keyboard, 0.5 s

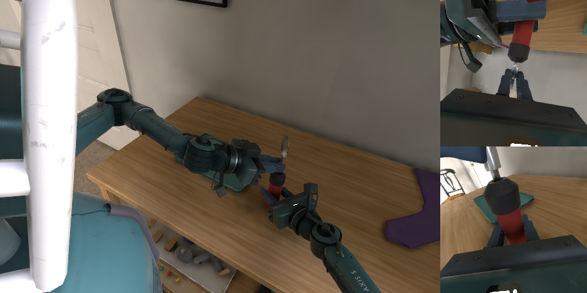R 155 549 478, -39 24 89, 92 -1 40, 35. L 153 438 462, 90 34 25, -27 1 96, 14. Base. Camera 593, 2 64 77, 100 -2 0

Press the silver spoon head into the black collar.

R> x10 L> f18 x13
